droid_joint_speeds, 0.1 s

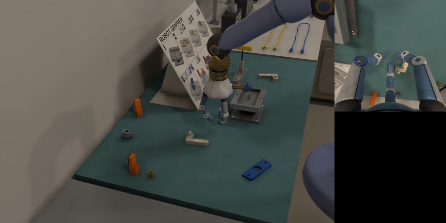R joints -11 28 -6 100 3 52 -81, 525 47 66, 0 -1 -100, 9 100 -1, 23, tips 0 -20 147, 17 10 147, -17 10 147. Torso joints 528. Camera 23 1076 817, 47 -70 -54, -84 -54 -4

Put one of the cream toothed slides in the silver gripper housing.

[-0.15, 0.28, 0.02, -0.59, 0.02, 0.30, 0.34, 0.83, 0.000, 0.000, 0.000, 0.000, 0.000, 0.000, 0.000, 0.000, 0.000, 0.000]
